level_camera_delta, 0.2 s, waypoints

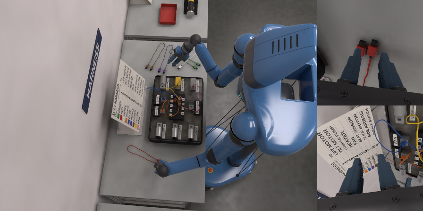R 13 1635 1025, -67 68 -29, 74 65 -18, 28. L -78 1941 415, -12 93 35, -42 27 -87, 33. Base. Camera 1986, -4 91 40, 100 4 0

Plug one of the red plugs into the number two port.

R500500500 L499515503500500500500 B500500500
